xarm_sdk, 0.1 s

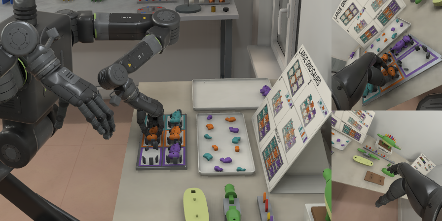R 356 -398 312, 0 0 -100, 100 0 0, 96, tips 15 -12 123, 21 106 124, 4 106 125, -13 107 122, -28 104 102. L 364 56 38, 1 6 -100, -98 -19 -3, 6, tips 15 -33 124, 16 -62 125, 7 -45 63, -10 -42 56, -22 -42 51. Base. Camera 779 -1266 827, -24 86 -46, 97 25 -4
right.set_servo_cartesian([356.3, -398.4, 311.9, -179.9, -0.2, 90.0])
right.set_gripper_position(850)
right.move_thumb(15.0, -12.0, 123.1)
right.move_index(21.1, 105.6, 124.2)
right.move_middle(4.0, 106.3, 125.3)
right.move_ring(-12.5, 106.7, 121.6)
right.move_little(-28.1, 104.4, 102.2)
left.set_servo_cartesian([364.1, 55.9, 38.0, -178.6, 3.4, -79.1])
left.set_gripper_position(51)
left.move_thumb(15.4, -33.0, 124.3)
left.move_index(15.7, -62.4, 125.3)
left.move_middle(6.8, -45.3, 62.7)
left.move_ring(-10.4, -41.9, 56.0)
left.move_little(-22.0, -42.0, 51.0)
base.move(0.0, 0.0, 0.0)

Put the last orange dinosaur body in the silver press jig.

left.set_servo_cartesian([363.6, 56.2, 37.2, -178.5, 3.4, -79.1])
left.set_gripper_position(0)
left.move_thumb(16.4, -39.1, 122.3)
left.move_index(16.7, -56.4, 123.3)
left.move_middle(6.7, -45.0, 63.3)
left.move_ring(-10.6, -42.2, 55.8)
left.move_little(-21.6, -41.8, 51.1)
base.move(0.0, -0.1, 0.0)
